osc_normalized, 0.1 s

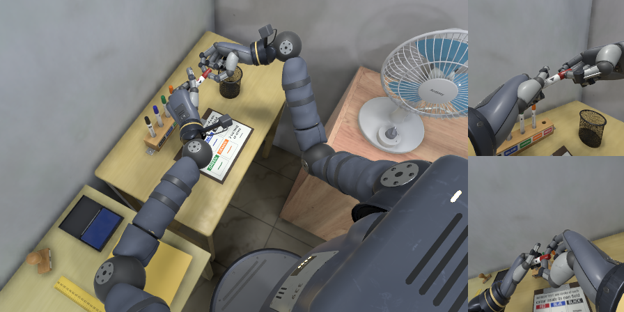R 602 -234 246, 10 87 -48, 99 -9 5, 2, tips 19 34 107, 18 57 109, 7 45 63, -10 43 56, -22 42 51. L 625 -212 182, 44 -71 -55, -83 -8 -56, 0, tips 59 -98 79, 22 -46 68, 5 -50 65, -12 -47 61, -29 -46 58. Base. Camera 192 112 869, 28 -34 -90, -72 -70 4

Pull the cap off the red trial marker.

[0.000, 0.000, 0.000, 0.000, 0.000, 0.000, 1.00, 0.000, -0.051, 0.019, -0.007, 0.056, 0.025, 0.000, 0.000, 0.000, 0.000, 0.000, 0.000, 0.000, 0.000, 0.000, 0.000, 0.000, 0.000, 0.000, 0.000, 0.000, 1.00, 0.000, 0.000, 0.000, -0.005, 0.004, -0.007, 0.000, 0.000, 0.000, 0.000, 0.000, -0.007, 0.000, 0.000, 0.000, 0.000, 0.000, 0.000]
